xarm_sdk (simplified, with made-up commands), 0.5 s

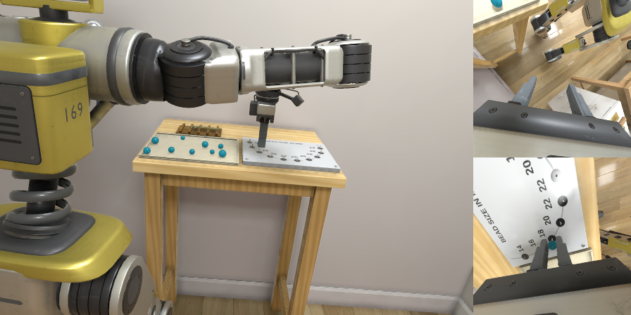R 409 -351 43, 0 0 -100, -100 -4 0, 17. L 386 161 105, -46 -11 -88, -75 58 32, 60. Base. Camera -505 -369 358, 92 9 -38, 13 -99 9
right.set_servo_cartesian([409.4, -351.4, 43.0, 179.8, -0.1, -87.9])
right.set_gripper_position(130)
left.set_servo_cartesian([386.3, 160.8, 105.4, 160.3, -20.6, -120.9])
left.set_gripper_position(467)
base.move(0.0, 0.0, 0.0)

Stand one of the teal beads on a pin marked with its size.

right.set_servo_cartesian([410.3, -351.7, 27.7, 179.9, 0.0, -87.8])
right.set_gripper_position(109)
left.set_servo_cartesian([386.5, 160.9, 105.2, 160.3, -20.6, -120.9])
base.move(-0.1, 0.0, 0.0)
